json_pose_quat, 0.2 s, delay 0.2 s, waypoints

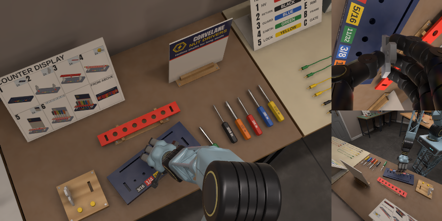R 585 251 918, 26 36 -90, 11 91 40, 2, tips 0 -13 175, 30 12 177, 0 12 178, -30 10 177. Base. Camera 207 113 2275, 38 11 -92, 30 -95 1
{"arm": {"position": [0.585, 0.251, 0.918], "rotation": [0.118, 0.082, 0.970, 0.195], "gripper": 0.002, "thumb": [0.000, -0.013, 0.175], "index": [0.030, 0.012, 0.177], "middle": [0.000, 0.012, 0.178], "ring": [-0.030, 0.010, 0.177]}, "base": [0.000, 0.000, 0.000]}

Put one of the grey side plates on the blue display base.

{"arm": {"position": [0.616, 0.224, 0.911], "rotation": [0.091, 0.351, 0.898, 0.249], "gripper": 0.000, "thumb": [0.000, 0.005, 0.166], "index": [0.030, 0.001, 0.173], "middle": [0.000, 0.001, 0.173], "ring": [-0.030, 0.000, 0.173]}}
